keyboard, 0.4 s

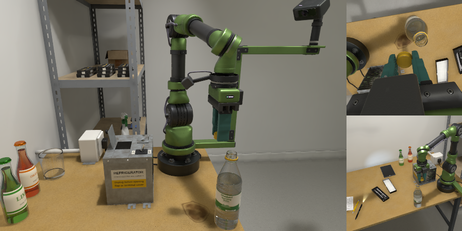R 122 218 545, 0 100 0, 12 0 -99, 30. Camera 467, 0 30 95, 100 0 0

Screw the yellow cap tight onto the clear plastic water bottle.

> d19 r5 s22 q15 x30
